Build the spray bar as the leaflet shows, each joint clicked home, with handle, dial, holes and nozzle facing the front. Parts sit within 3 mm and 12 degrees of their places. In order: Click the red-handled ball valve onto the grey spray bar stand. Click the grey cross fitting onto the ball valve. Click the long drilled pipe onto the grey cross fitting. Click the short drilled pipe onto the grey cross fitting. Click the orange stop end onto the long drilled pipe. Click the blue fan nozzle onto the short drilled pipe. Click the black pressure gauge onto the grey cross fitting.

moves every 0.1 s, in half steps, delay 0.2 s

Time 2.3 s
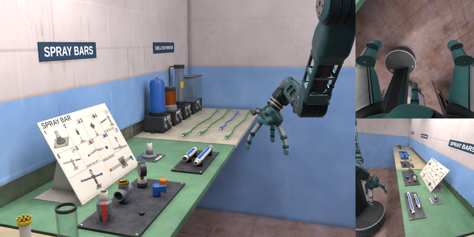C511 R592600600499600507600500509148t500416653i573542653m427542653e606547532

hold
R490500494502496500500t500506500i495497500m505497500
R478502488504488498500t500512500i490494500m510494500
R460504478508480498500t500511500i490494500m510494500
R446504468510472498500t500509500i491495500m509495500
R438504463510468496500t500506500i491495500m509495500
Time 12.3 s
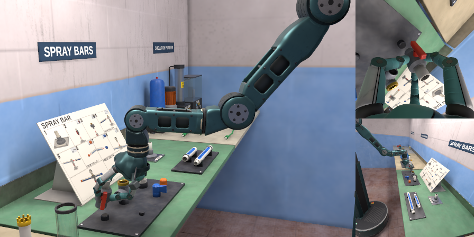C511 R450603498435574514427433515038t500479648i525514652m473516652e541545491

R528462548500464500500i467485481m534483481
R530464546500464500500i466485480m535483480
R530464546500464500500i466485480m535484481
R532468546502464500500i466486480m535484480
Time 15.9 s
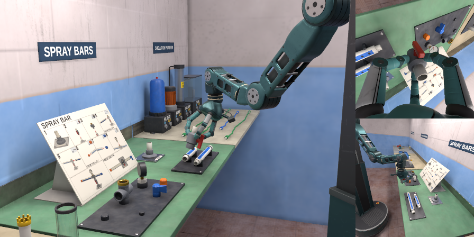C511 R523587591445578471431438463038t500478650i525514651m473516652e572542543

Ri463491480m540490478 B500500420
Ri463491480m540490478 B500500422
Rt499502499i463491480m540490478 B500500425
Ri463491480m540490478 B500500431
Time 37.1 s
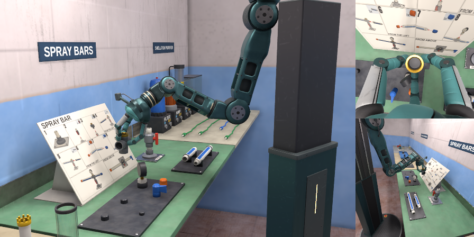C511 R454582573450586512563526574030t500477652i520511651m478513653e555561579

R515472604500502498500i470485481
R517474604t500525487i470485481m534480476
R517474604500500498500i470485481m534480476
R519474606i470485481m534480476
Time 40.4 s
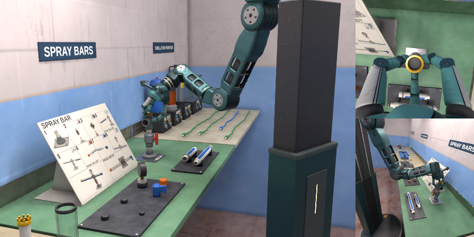C511 R471579648455589511565525572030t500477652i520511651m478513653e550554608

Rt499524488i470488482m536478474
Rt499524488i470488482m536478474
Rt499524488i470488482m536478474
R500502500t499524488i470488482m536478474
R500504500t499524487i470488482m536478473
R500510500t499524487i470488482m536478473
R500514500t499524487i470488482m536478473
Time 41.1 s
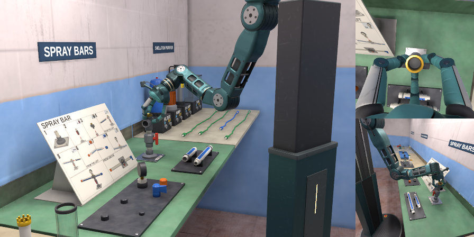C511 R471580648455589511565525572030t500477652i520511651m478513653e550554608

R500518500t499524488i470488482m536478473
R502522500t499524488i470488482m534479476
R500530500t499524488i470488482m534479476
R500538500t499524488i470488483m534479476
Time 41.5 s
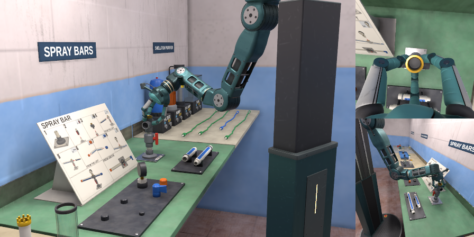C511 R470582648454588511565525572030t500477652i520511651m478513653e550555608

R498538500t500525487i470483480m534481478
R498538500
hold
hold
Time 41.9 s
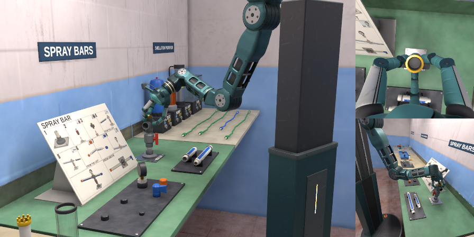C511 R471582648453587511564526572030t500477652i520511651m478513652e551555607

R498526500
R498514500
R498504500
R500494500
R500492498
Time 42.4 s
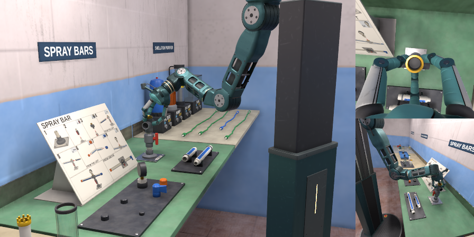C511 R471582648454588511565525572030t500477652i520511651m478513653e551555608

hold
hold
R500496500500500500500
R500498500t500519490i477487486m527485484
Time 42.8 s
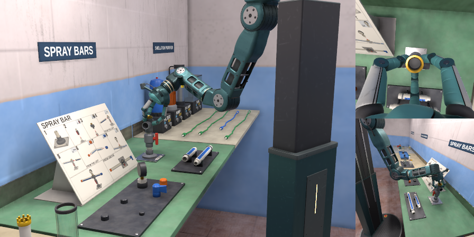C511 R471582648455589510565525572030t500478652i520511651m478513653e550555608

Rt500507497i492495496m510494496
Rt500499500i501500500m499500500
Rt500499500m499501500
R500500500t500498500i501501500m498501500
Rt500498500i501501500m498501500
Rt500494500i505503500m496502500
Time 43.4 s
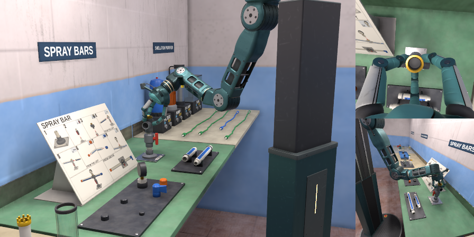C511 R471582648455589510565525572035t500475652i522513652m476514653e550555608

Rt500493500i506504500m495503499
Rm497502499
hold
R502498498t500497500i503502500m498501500
R508484498t500492500i507504500m494504500
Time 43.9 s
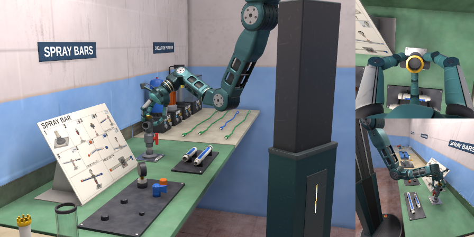C511 R471582648455589510565525572047t500468652i527516652m471517652e550555608

R516470496t500492500i507504500m493504500
R524456496
R526450494
R522456494
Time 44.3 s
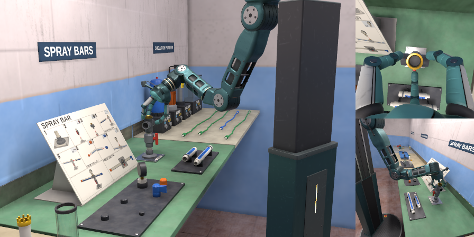C511 R472579648455589510565525572061t500461652i533519652m467519652e551555608

R516468496
R510482500
hold
hold
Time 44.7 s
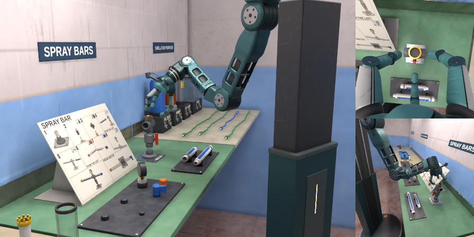C511 R477569646455589510565525572065t500459652i535520652m464521652e551555609

hold
R504504498506494500500t500501500
R510508498512488500500t500507499i492495498m509495498
R518514496518484502500t500502500i499499500m502499500
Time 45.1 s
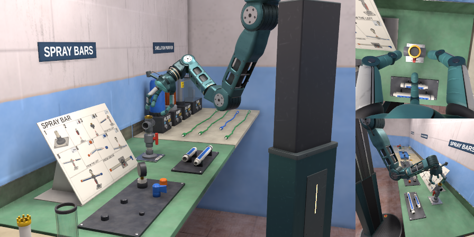C511 R478569647455589510565524572065t500459652i535520652m464521652e551555609

R522518498524480502500t500504499i494497499m506497499
R524520498528476502500t500514496i483490495m517490495
R524522498528476502500t500504499i495497499m505497499
R524522496528474502500t500495502i506503502m494503502
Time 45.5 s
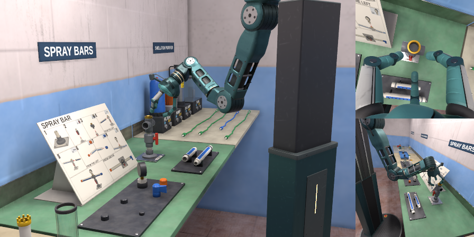C511 R481572646452586518554513583053t500464651i530517651m470517651e554556606

R524520498528474500500
R522522498528474500500
R520522498528476502500
R520522496526474502500
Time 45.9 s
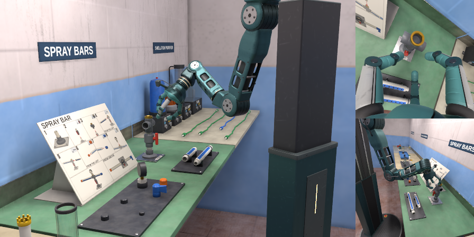C511 R486576646447581526537495593055t500463652i531518652m469518652e559559601

R520524496526474500500
R516524498526474500500
R514524498526474500500
R514524496526472500500
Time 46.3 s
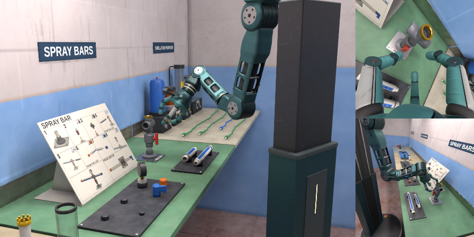C511 R491581645441575531519476595058t500463653i532518652m468519652e563561596

R514522496526472500500
R512522496526472500500
R510522496524472498500
R510522496524470498500
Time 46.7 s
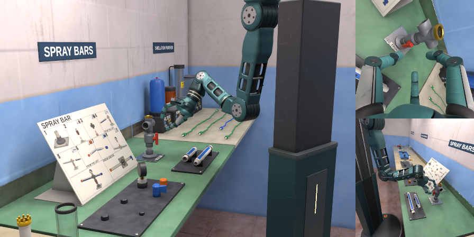C511 R493586645434568532500458591058t500463653i532518652m468519652e567562592

R510520496524470498500
R510518496524470496500
R510516496522470496500
R512516496522470496500
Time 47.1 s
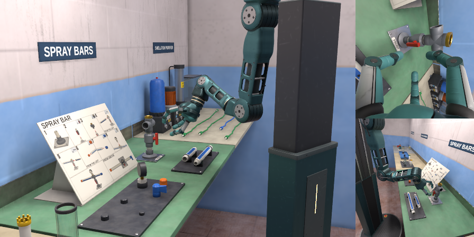C511 R495591644428564528480442579058t500463653i532518652m468519652e569563589

R512514496522470496500
R512512496520470494500
R512510498520468494500
R512510498520468494500
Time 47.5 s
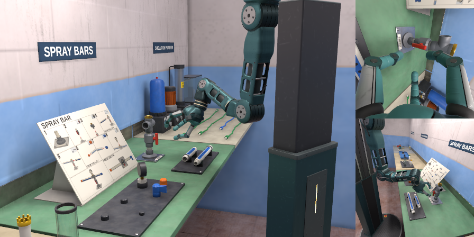C511 R498594643424562522461431562058t500463653i532518652m468519652e570563588

R514508498520468494500
R514508498520468494500
R514506498520470492500
R514504498520470492500
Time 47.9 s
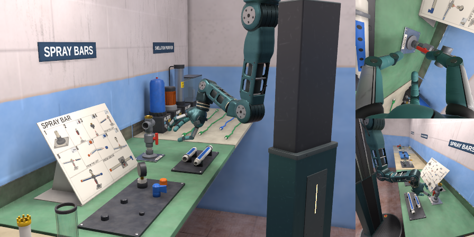C511 R501596642423563512446426540058t500463653i532518652m468519652e570563588

R514502498518470492500
R508502500510480494500
R502500500
R500500500500500500500
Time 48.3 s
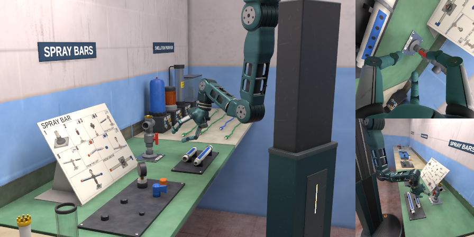C511 R504597641425566504435425516058t500463653i532518652m468519652e570563588

hold
R500500500502498500500
R506500498508488498500
R512502498514476494500
R514502500516468492500
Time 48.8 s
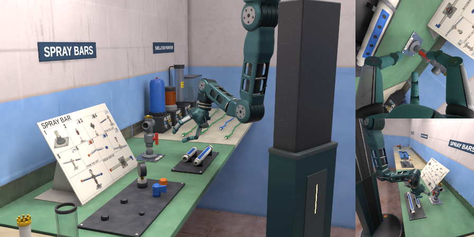C511 R504597641425566503435426514058t500463653i532518652m468519652e570563588

R514500500518466490500
R516500498518468490500
R514500498518468490500
R514502498518468490500
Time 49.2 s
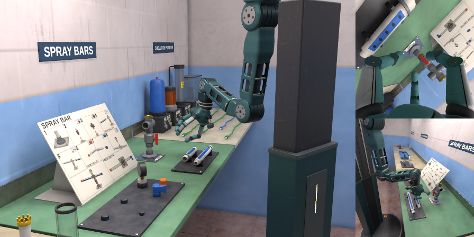C511 R507597641429570495430429492058t500463653i532518652m468519652e570563589

R516500498518468490500
R516502496516468490500
R516502498516468490500
R516502498516468490500
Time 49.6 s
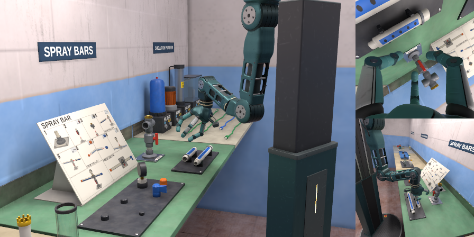C511 R510598640436576489430437465058t500463653i532518652m468519652e570563588

R514502498516468490500
R516504498516468490500
R516504498518468490500
R516502496518468488500
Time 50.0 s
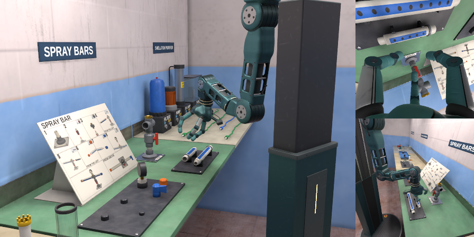C511 R514598639446583484437448442058t500463653i532518652m468519652e570563587

R516502496516468488500
R516502498516468490500
R516502498516468490500
R516502498516468488500
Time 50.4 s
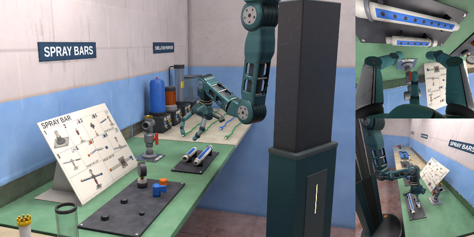C511 R518599639458589483450461422058t500463653i532518652m468519652e571563585

R516502498516470488500
R516502496518470488500
R516502494516468488500
R518504496516468488500
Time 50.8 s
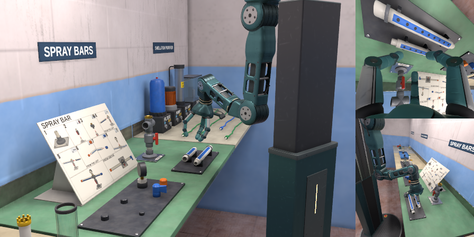C511 R522600638469594485468475409058t500463653i532518652m468519652e573563583

R518504496516468490500
R518502494516468490500
R516500494516468488500
R516500496516470488500
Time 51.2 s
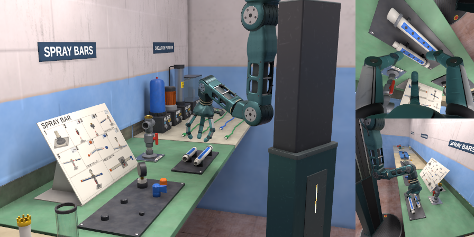C511 R526600637481598491489489401058t500463653i532518652m468519652e577563579

R514500496514474490500
R512502496510480492500
R508502498508486494500
R504500498504492498500
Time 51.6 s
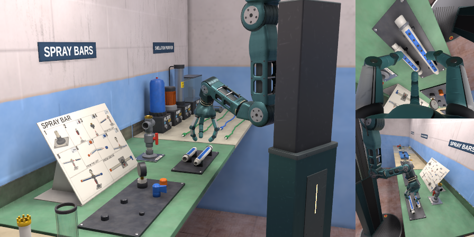C511 R529600637491600499511500401058t500463653i532518652m468519652e581563574

hold
R500500500500500500500
hold
R500504500
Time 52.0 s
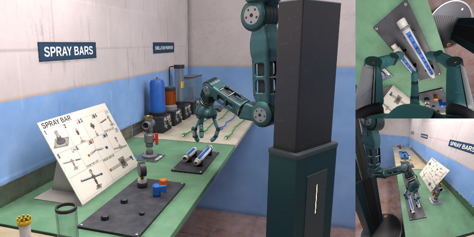C511 R531601636493600502518503402058t500463653i532518652m468519652e582563573

R498518502
R498532502
R498540502
R498540500
R496538500
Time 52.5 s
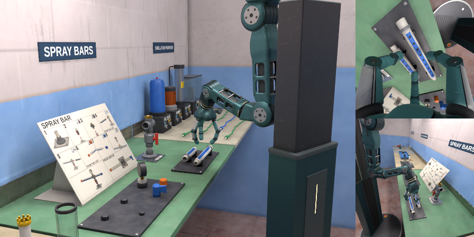C511 R530604637493600502518503402058t500463653i532518652m468519652e583563573

R496536502
R498534502
R498530500
R500518500
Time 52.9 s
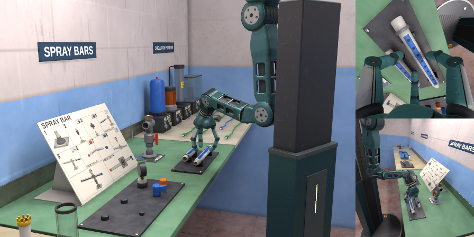C511 R530613637494600502518503402058t500463653i532518652m468519652e583563572

hold
hold
hold
Rt500506498i493496498m507496498
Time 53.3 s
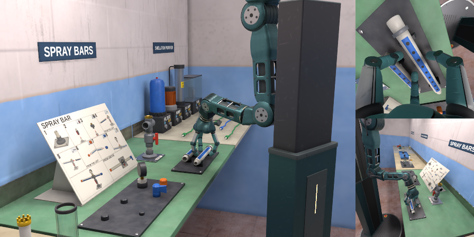C511 R530617637493600502518503402058t500463653i532518652m468519652e583563572

Rt500502500i499499500m502499500
Rt500504500i497498500m504498500
Rt500503501i498499501m503499501
Rt500504501i497498501
Rt500504500i497498500m504498500
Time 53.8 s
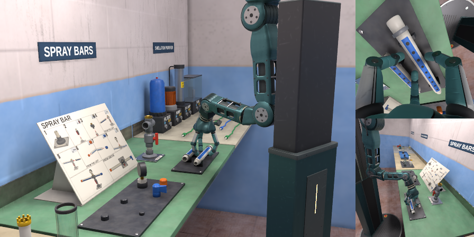C511 R530617637493600502518503402051t500466652i529517652m471517652e583563572

Rt500505500i496498500m504498500
Rt500506500i496498500m504498500
Rt500505500i496498500m504498500
Rt500505500i501500500m504498500
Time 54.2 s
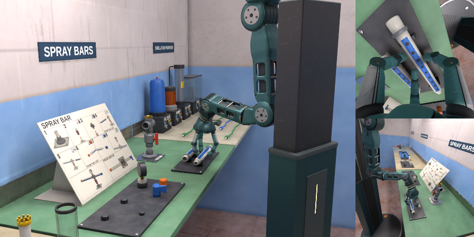C511 R530617637493600502518503402041t500471653i526515652m475514652e583563572

Rt500505500m504498500
Rt500505500m504498500
Rt500505500m504498500
Rt500505500m504498500
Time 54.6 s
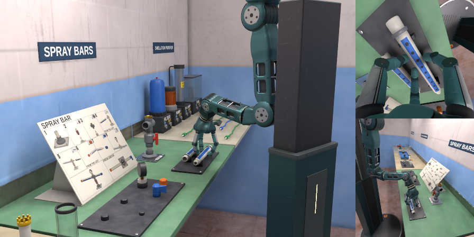C511 R530617637493600502518503402033t500478653i526515653m480512652e583563572

Rt500506500m504498500
Rt500500499m504498500
Rm504497500
Rm505497500
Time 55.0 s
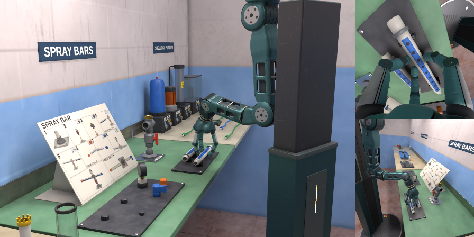C511 R530617637493600502518503402027t500484653i527515653m484509653e583563572

Rm505497500
Rm506497499
Rt500499501m506496499
R500500500m507496499
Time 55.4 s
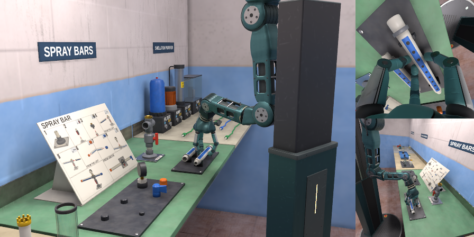C511 R530617637493600502518503402025t500482652i527516653m488507653e583563572

Rt500499500
Rt500510495i486492494m515491490
Rt500525486i467481481m532482472
Rt500534475i454473463m542476451
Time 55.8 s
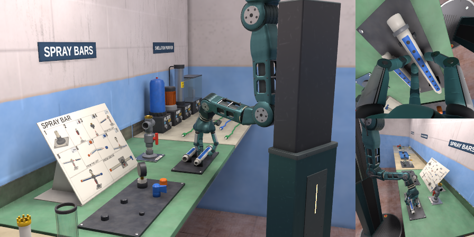C511 R529617637493600502518503402024t500482652i528516653m491505655e583563572

Rt500527479i452472459m541476451
Rt500525480m539478455
Rm539478457
Rt500524482
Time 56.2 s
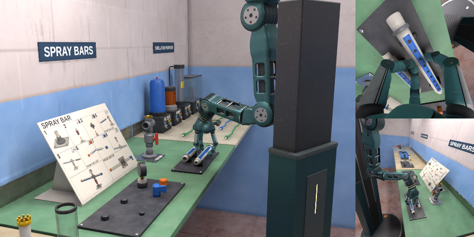C511 R529617637493600502518503402011t500494646i527515652m495503650e583563572

Rm539478457
Rm539478457
R504496498m539478457
R504478498i452472459m539479457
R500458498i452472459m539479457
R486446498502500504500m539479458
R468442496502500508500t500520486i457475468m536479462
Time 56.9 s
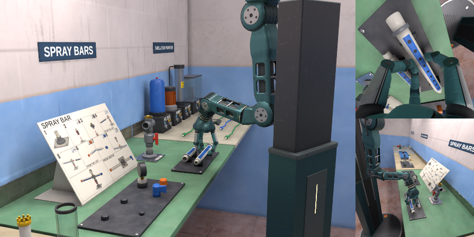C511 R529615637493600502518503402011t500494646i527515652m495503650e583563572

R442448490502502512500t500518488i459476471m534480466
R420456485504502518500t500521485i455474466m537479460
R410466475508502526500t500524481i452472461m539477454
R408474463510502532500
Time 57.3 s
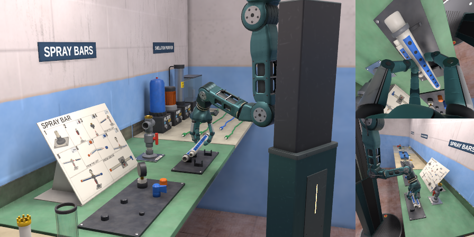C511 R522603636488599504517506402011t500494646i527516652m495503650e581563575

R410482457510500534500
R416486455512500536500
R420488453512498536500
R426488453510498536500
